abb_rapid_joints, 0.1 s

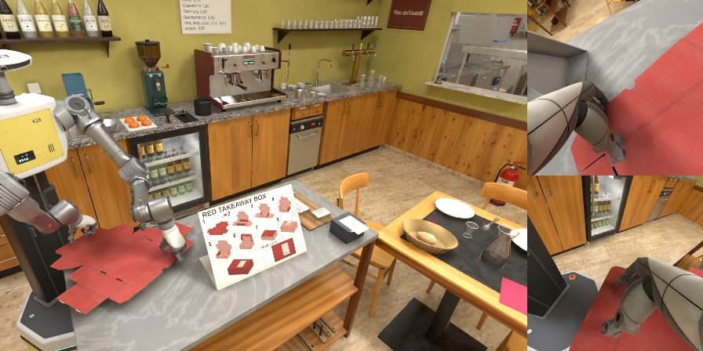R joints 84 26 -138 122 2 -16 89, 271 -13 805, -31 -20 -93, 0 98 -21, 50, tips 11 5 134, 16 96 136, 6 47 80, -11 43 71. L joints 49 9 -40 61 29 -81 37, 715 58 819, -37 3 -93, -93 8 37, 27, tips 15 -21 122, 17 -80 123, 7 -47 80, -11 -44 71. Torso joints 794. Base. Camera 1434 -615 1723, -36 79 -49, 90 43 3
T_ROB_R: MoveAbsJ [84.1,25.6,-138.0,121.7,2.2,-16.3,88.5], vmax, fine, tool0;
T_ROB_R: g_MoveTo 50.1;
T_ROB_R: Set_thumb [11.2,5.4,134.0];
T_ROB_R: Set_index [15.9,96.4,136.0];
T_ROB_R: Set_middle [6.5,47.2,80.4];
T_ROB_R: Set_ring [-10.7,43.3,71.2];
T_ROB_L: MoveAbsJ [48.8,9.2,-39.8,61.4,28.8,-80.6,37.4], vmax, fine, tool0;
T_ROB_L: g_MoveTo 26.6;
T_ROB_L: Set_thumb [14.8,-20.9,122.1];
T_ROB_L: Set_index [16.8,-80.0,123.2];
T_ROB_L: Set_middle [7.0,-47.4,80.4];
T_ROB_L: Set_ring [-10.7,-43.8,71.4];
Set_torso [794.3];
Set_base [0.0,0.0,0.0];

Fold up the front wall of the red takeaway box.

T_ROB_R: MoveAbsJ [87.0,26.7,-137.9,123.3,3.3,-15.3,88.7], vmax, fine, tool0;
T_ROB_R: g_MoveTo 49.7;
T_ROB_R: Set_thumb [11.5,5.9,133.4];
T_ROB_R: Set_index [15.5,96.5,136.1];
T_ROB_R: Set_middle [6.5,47.2,80.5];
T_ROB_R: Set_ring [-10.7,43.3,71.3];
T_ROB_L: MoveAbsJ [48.0,9.4,-39.7,63.0,28.6,-81.6,37.8], vmax, fine, tool0;
T_ROB_L: g_MoveTo 26.5;
T_ROB_L: Set_thumb [14.5,-20.4,122.2];
T_ROB_L: Set_index [16.1,-80.7,123.7];
T_ROB_L: Set_middle [7.0,-47.3,80.3];
T_ROB_L: Set_ring [-10.7,-43.7,71.8];
